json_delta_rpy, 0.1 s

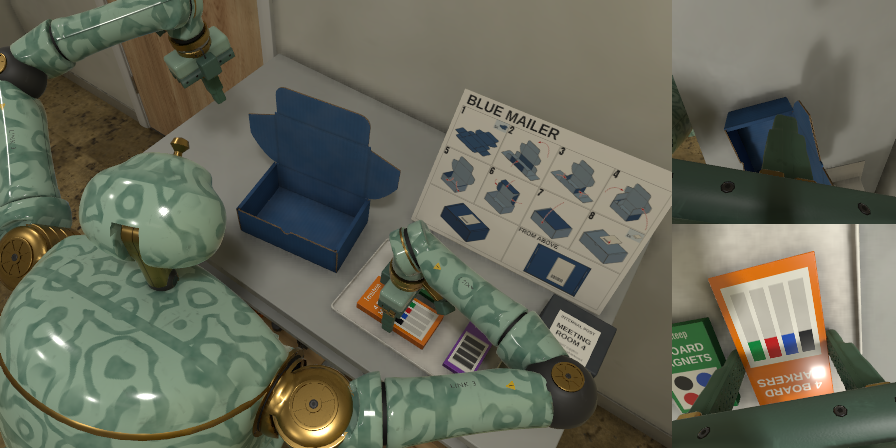R 444 -248 802, 0 0 -100, -99 13 0, 77. L 569 227 1035, 18 -11 -98, 90 -38 20, 0. Base. Camera -46 -354 1701, 54 28 -80, 48 -88 2

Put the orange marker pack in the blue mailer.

{"right": {"position": {"x": 0.1, "y": -0.1, "z": 1.0}, "grip": 0.65}}
